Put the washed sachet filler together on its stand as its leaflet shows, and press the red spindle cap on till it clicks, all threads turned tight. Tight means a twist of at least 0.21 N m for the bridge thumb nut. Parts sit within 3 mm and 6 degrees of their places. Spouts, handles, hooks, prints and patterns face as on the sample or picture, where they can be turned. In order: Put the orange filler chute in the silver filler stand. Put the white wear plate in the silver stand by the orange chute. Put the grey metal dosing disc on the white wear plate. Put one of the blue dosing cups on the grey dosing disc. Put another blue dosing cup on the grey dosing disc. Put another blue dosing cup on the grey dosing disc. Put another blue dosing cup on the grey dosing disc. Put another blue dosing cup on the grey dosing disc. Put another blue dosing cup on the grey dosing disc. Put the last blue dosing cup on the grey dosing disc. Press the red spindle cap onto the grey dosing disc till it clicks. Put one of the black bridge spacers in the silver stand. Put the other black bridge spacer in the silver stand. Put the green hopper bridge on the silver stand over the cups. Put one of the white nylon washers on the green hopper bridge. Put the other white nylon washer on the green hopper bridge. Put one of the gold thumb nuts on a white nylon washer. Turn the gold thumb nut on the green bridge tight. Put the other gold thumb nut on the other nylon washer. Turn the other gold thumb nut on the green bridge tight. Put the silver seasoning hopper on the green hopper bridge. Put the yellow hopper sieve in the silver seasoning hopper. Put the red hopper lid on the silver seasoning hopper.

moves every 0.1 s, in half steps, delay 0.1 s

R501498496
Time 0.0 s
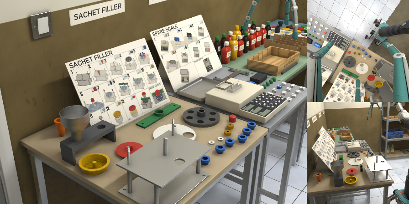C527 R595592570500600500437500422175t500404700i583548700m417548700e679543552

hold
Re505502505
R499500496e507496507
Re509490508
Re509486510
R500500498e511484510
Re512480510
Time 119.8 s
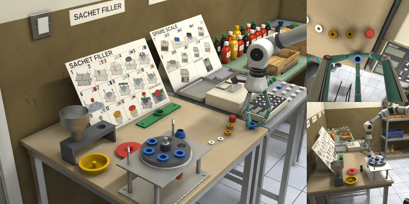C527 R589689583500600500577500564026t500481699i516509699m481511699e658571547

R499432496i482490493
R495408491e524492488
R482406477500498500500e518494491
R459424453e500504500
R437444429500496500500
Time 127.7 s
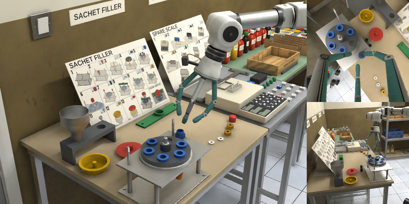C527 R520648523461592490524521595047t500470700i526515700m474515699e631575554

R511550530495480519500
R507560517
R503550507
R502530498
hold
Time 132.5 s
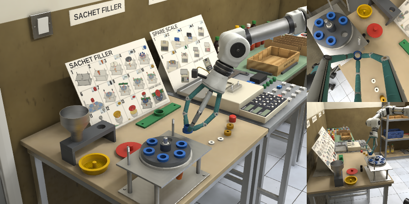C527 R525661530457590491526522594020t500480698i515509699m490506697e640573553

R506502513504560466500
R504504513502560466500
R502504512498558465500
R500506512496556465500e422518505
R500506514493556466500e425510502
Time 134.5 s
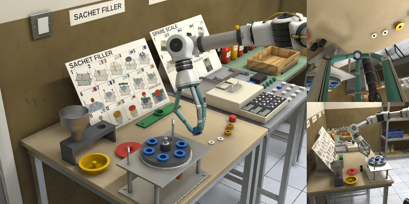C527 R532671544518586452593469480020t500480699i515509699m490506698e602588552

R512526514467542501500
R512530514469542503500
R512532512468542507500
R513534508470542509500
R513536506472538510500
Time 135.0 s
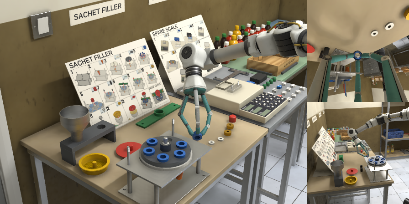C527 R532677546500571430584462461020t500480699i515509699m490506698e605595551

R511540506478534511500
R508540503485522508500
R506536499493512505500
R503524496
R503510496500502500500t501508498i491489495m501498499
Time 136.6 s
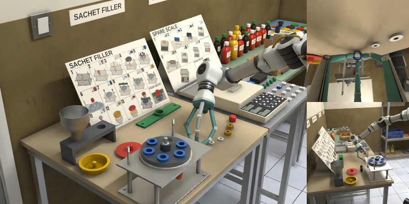C527 R533687548479559422576459449023t500478699i515510699m488506697e609604550

Rt500494500i506503500m493504501
Rt500491500i509504500m489507501
Rt500495500m490506501
Ri505502501m493504501
Rm497502501
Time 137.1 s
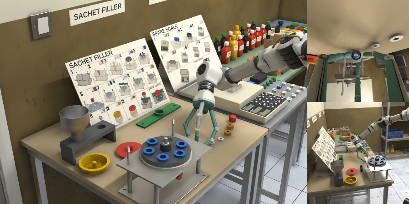C527 R533687548479559422576459449044t500469699i524514699m477513698e609604550

hold
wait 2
R503494496
R503484496509502495500
R503474496518504491500
R501470494527504486500
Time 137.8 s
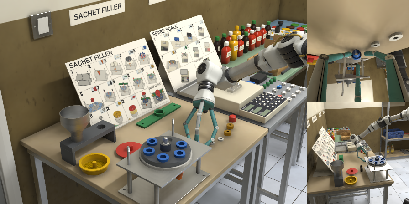C527 R533686548480561423575459448047t500470699i527515700m474515699e609603550

R500474490533504485500
R498480488535504484500
R498484486537504484500
R498486486537502486500
R498488486539502486500
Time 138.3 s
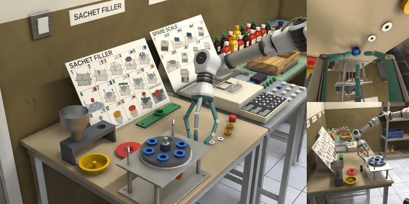C527 R533684547486579441569465436047t500470699i527515700m474515699e617591553

R496488485538500488500
R497490483540498488500
R497490483540496490500
R497490483542496491500
R497490483542496491500
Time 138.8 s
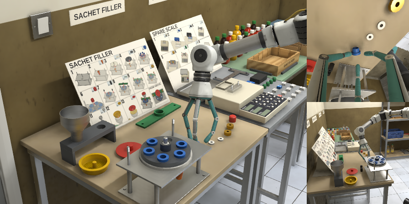C527 R532683546493594466567479429047t500470699i527515700m474515699e620585554

R497492483542494491500
R497494481542492491500
R497494483540492492500
R500494488529494497500
hold
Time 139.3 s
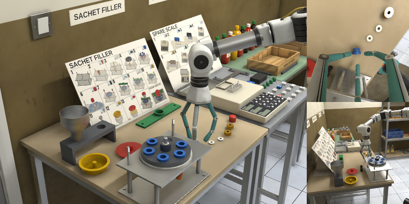C527 R532683545500600496570497428047t500470699i527515700m474515699e617584554

hold
hold
R500498498
hold
hold
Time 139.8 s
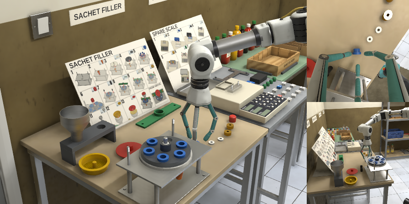C527 R532682545500600500570500429047t500470699i527515700m474515699e617584554

hold
R499512504500498500500
R498526510500496500500t500502500i497499500m502499500e486502500
R498538510t500508500i492496500m507496500e482504499
R499536506t500503500i499499500m501500500e488510498
R500526500t500505499i493496498m506496498e492510499
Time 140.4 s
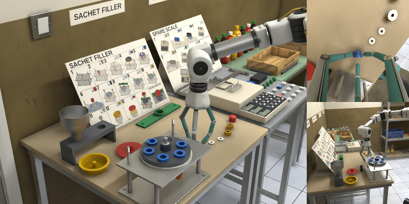C527 R531688547500600499572499430037t500475699i521512700m479512699e614585554

R503512496502500500500t500502500i498499500m502499500
Rt500504500i496498500m503498500
Rt500503501i497498501m502499501
Rt500504500m503498500
R502496498t500503499i496498499m504498499
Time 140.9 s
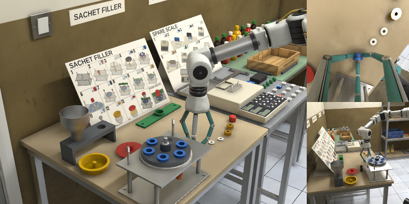C527 R531690547500600500572500430029t500479700i518510700m482510699e614586554

R502486498496500499500t500506497i491495496m508496497
R502478500492502501500t500508497i489492495m510495496
R504476503479504503500m507496498
R503482507467508505500t500508498i493490497m504497499
R505488509458508507500
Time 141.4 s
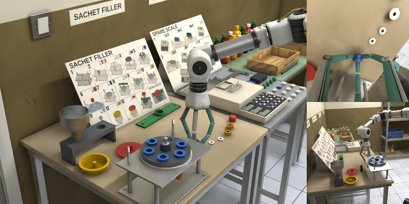C527 R531687547500600493571495430017t500481698i513511698m492505696e615585554

R504494511456508509500i494489497
R504496511456506509500
R504498511456506511500
R503498509455504513500
R505500509455502513500
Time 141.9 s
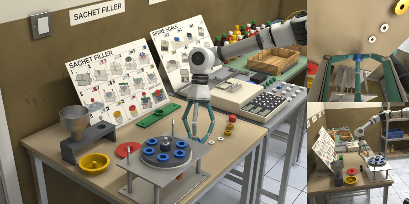C527 R532686547493592462568476431016t500481698i514511698m494503695e618586554

R505502509457500515500
R505504509459500515500i494488497
R503506507461498516500
R503508505461496518500
R503514505463496518500
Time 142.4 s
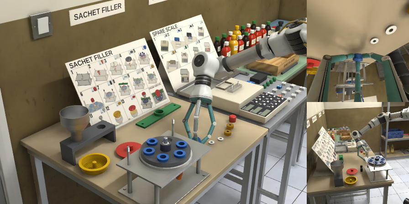C527 R532686548485575435571463441016t500481698i515510699m494503695e615593553

R504516503464496518500
R504512501475496514500
hold
hold
hold
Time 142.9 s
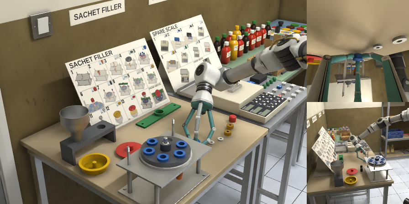C527 R531688548480559421577460450016t500481698i515510699m494503695e606605549

hold
hold
R493498495
R487498496
R481500495
R482500497
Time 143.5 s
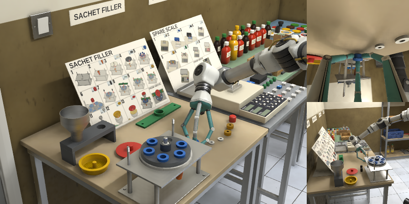C527 R530688548480559421577460451016t500481698i515510699m494503695e605606549

R488502496
R495502495t500506499i495491498
Rt500502499i498497499
R503498496t500499500i500501500
Ri501501500m499501500
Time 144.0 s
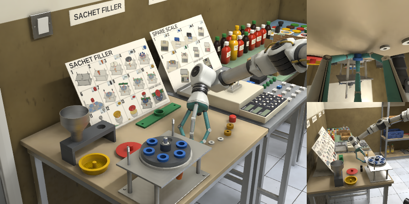C527 R527689548480559422577460450018t500480698i516510699m494503695e602608547

Rt500498500i502500500m498501500
Rt500498500i502500500m497502500
Rt500494500i505502500m492505501
Rt500492501i508504500m485508503
Rm486508503
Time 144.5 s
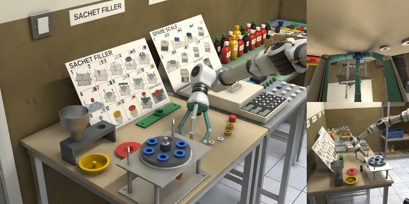C527 R527689548480559422577460450029t500475699i520513699m487507696e601608547

Rt500495501m490506502
Rm495503501
Rt500495501i502500501
Rt500495501
R503496496t500494501
R503496494
R503496494t500495501
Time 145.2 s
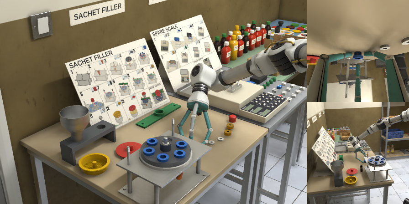C527 R528689548480559421577460450046t500471699i525515700m474515699e601608547

R503496496
R503496496t500496501
R503494496
R504486503502500498500
R505474507505500497500
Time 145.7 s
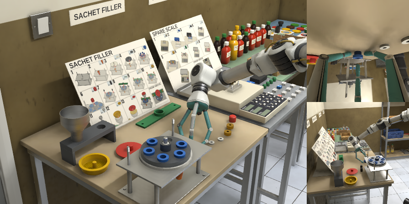C527 R528688548480559422577460450048t500468700i526515700m474515699e602607547

R505462509513498494500t500500499
R503458505522496489500t500503499
R502462498531496487500
R501470494535494486500t500502500
R500478490536492488500
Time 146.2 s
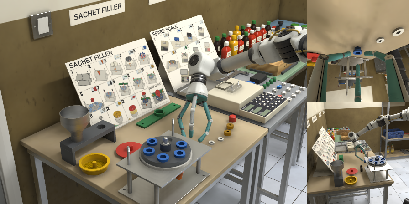C527 R528683550486570430575462447048t500469699i526515700m474515699e606599551

R498484488536492488500
R498488488538490490500
R500490488538490492500
R500490486539488494500
R500492486539488494500
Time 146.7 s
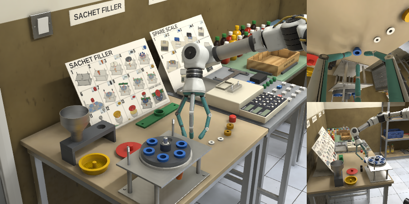C527 R528682550496587451577471442048t500469699i526515700m474515699e610590553

R499494484541486497500
R499496484541484497500t500501500i498500499
R499500484543482499500i499500500
R500500486542482501500
R502504486540482503500
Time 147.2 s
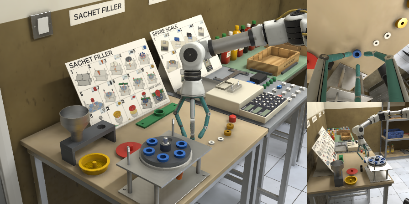C527 R528682549501598479582487445046t500470699i525515700m474515699e612586554

R502504488538482504500
R501504492528486505500
R501500494
hold
hold
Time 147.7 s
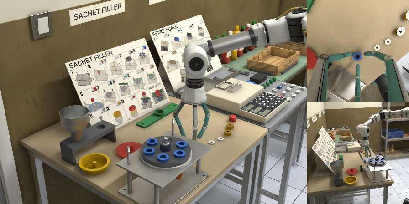C527 R528683549500600500588500452047t500470699i526515700m474515699e613584554

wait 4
R502498498
hold
hold
R501506494e496500499
R499516492t500503500i497498500m502499501e492502499
R499526492t500505500i495497500m504498501e490506498
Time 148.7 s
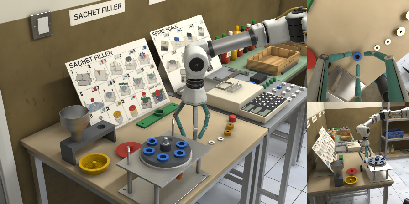C527 R528684549500600500588500452046t500470699i525515700m474515699e613584554

R499526494t500505500i495497500m504498500e490508498
R503518496t500505500i495497500m505497500e494506499
R502508498t500505500i495497500m505497500e496502499
Rt500505500i495497500m505497500
Rt500499500i499499500m505497500
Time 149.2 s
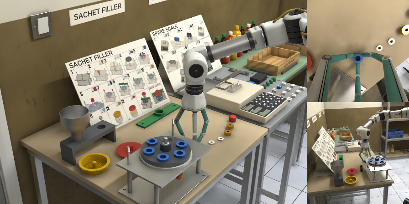C527 R528689548500600500588500452030t500478700i518511700m481511700e611585554

Rt500503499i494496498m505497498
Rt500510497i487492495m512493496
Rt500515496i482490493m516491494
Rt500511497i485492495m513493496
R503484496m513493495
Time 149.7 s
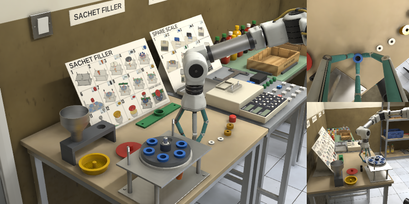C527 R528689548500600500588500452027t500480699i517510700m482510700e611585554

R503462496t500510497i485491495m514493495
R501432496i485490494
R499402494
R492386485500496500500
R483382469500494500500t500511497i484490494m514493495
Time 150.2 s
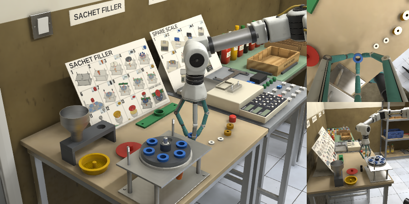C527 R528678548500600500588500452027t500480699i517510700m483510699e614583554

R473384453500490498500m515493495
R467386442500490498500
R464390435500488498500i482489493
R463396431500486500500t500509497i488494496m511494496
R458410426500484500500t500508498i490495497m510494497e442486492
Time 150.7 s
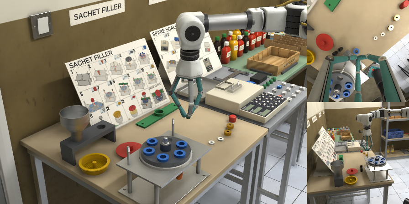C527 R522654538500600500591500458001t500490696i504501695m494503695e610579554

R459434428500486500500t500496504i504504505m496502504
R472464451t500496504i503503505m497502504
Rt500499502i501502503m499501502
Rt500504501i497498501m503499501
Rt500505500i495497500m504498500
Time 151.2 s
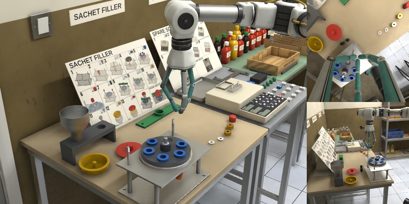C527 R515644527500600501594500465004t500490699i506503700m493504699e600577553

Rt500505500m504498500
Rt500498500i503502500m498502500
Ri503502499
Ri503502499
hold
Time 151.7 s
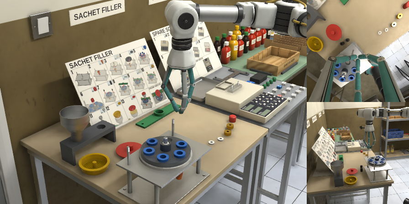C527 R515644528500600500594500465005t500490700i507504700m492505700e600577553

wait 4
R502496498
hold
hold
hold
R508498501495498505500t500498500i502501500m497501500
R513498504490496512500t500492500i507504500m493504500
R519500507487494518500t500487500i512507500m488506500
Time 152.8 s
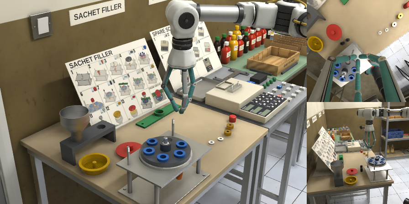C527 R516644528499600499594501466009t500489700i509505700m490506700e600577553

R521502508485494520500t500484500i514508500m486508500
R521506506482492521500t500484500i515509500m485509500
R521508506480492523500t500484500i515509500m485509500
R523510508478490525500t500484500i515509500m485509500
R525512508475490528500t500483500i515509500m485509500
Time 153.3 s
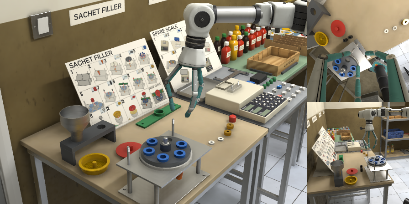C527 R519645529484598486595511470062t500463700i532519700m468519700e615577555

R525516506475488530500t500483500i515509500m485509500
R525518506472490532500t500483500i515508500m485508500
R524522504472488534500t500484500i515508500m485508500
R522524504470488536500t500484499i515508499m485508499
R518526499470488536500t500484499i515509499m486509499
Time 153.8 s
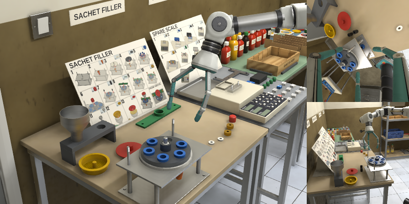C527 R522649529466587465593526475118t500434700i557532700m443532700e634575554

R516528499470490536500t500484500i515509500m486509500
R513530494472490536500t500484500i514509500m485509500
R512532492472490534500t500484500i514508500m485508500
R508530489474488532500
R506530489475490530500t500495500
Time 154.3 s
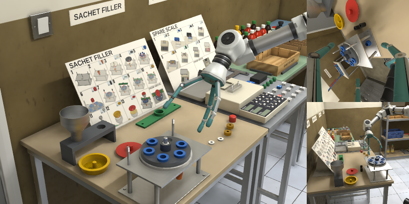C527 R524654527450567445586543475175t500406700i582547699m418547699e643574552

R502528488477490529500
R502526486477492527500
R500524486480492525500
R500522486482494523500
R500520488484494522500
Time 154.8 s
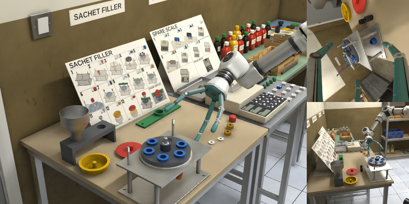C527 R524659524444546431579555472175t500404700i583548699m416548700e640577553

R500518488487494520500
R499512492490496512500
hold
hold
hold
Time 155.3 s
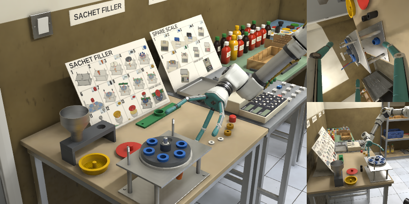C527 R524662523442534426574560470175t500404700i583548699m416548700e634580554

R489496478
R472498459
R457498440
R452496433
R454496436
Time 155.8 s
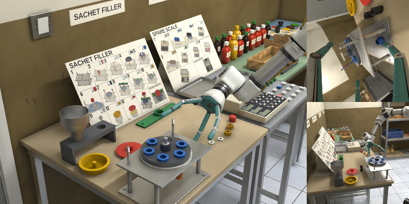C527 R519662516442534426574560470175t500404700i583548699m416548700e632581554

R459496442
R465498452
R470498461
R475500467
R479502470
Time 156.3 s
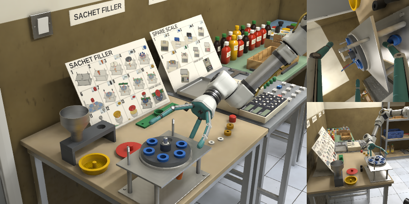C527 R511662506442534426574560470175t500404700i583548699m416548700e627583554

R486508477
R494512487
R502512498
R509508506
R514502511
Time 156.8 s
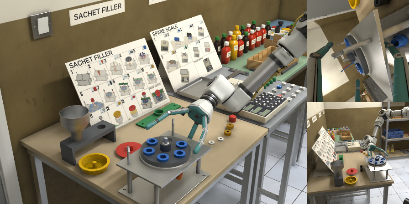C527 R508664503442534426574560470175t500404700i583548699m416548700e624585554

R516500513
R516498515
R516498515
R516498515
R516498515
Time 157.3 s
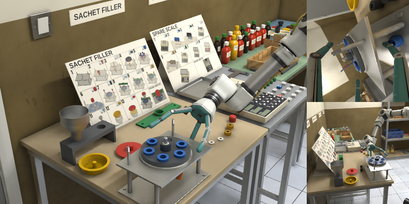C527 R511665506442534426574560470175t500404700i583548699m416548700e625585554

R516496515
R514496512
R511496508
hold
hold
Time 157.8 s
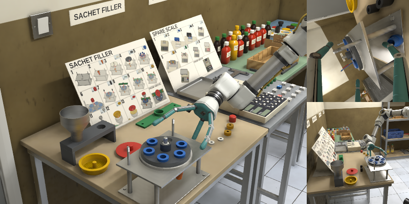C527 R514665509442534426574560470175t500404700i583548700m416548700e627584554

hold
R502498502
R503498509
R506498515
R510498516
R513498516
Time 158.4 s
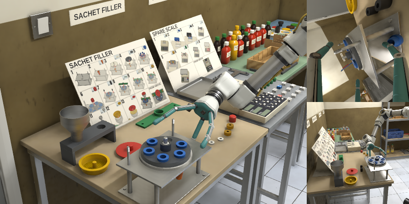C527 R514665511442534426574560470175t500404700i583548700m416548700e627584554

R514498514i501501500
R514498512
R514500512
R514502512
R514504512
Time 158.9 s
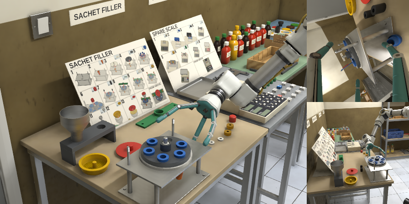C527 R517665515442534426574560470175t500404700i582547700m416548700e629583554

R514502512i502501499
R514502512
R514502512i502501499
R514500511i500500499
R511498508i499500500
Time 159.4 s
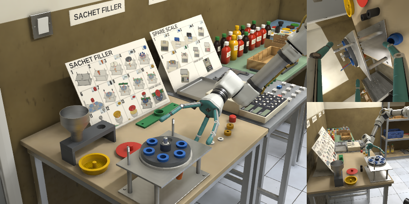C527 R519666518442534426574560470175t500404700i584548699m416548700e630583554

hold
hold
hold
R504486499
R507478505
R521476520
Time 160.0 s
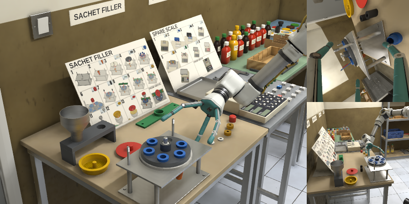C527 R520666519442534426574560470175t500404700i583548699m416548700e630582554

R535484536
R543490546
R541494545t500503500i497498500m503499500
R531498536503496505500t500508500i493495500m508496500
R516500523507492509500t500512500i490494500m510494500
